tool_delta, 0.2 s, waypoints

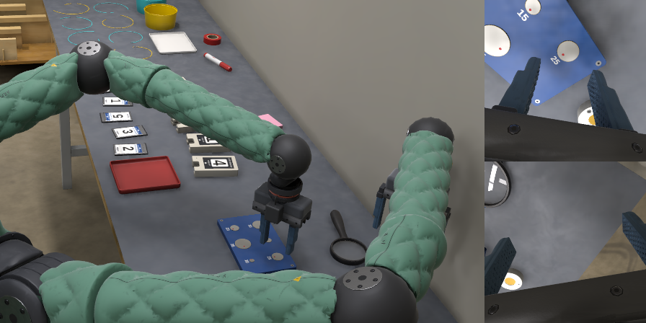R 398 837 1163, 0 100 0, 86 0 -52, 110. L 155 928 1222, 0 100 -1, 86 -1 -52, 50. Camera 984, 5 52 86, 100 -9 0

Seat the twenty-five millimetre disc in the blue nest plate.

R500500500500500500500 L496494456500500500529
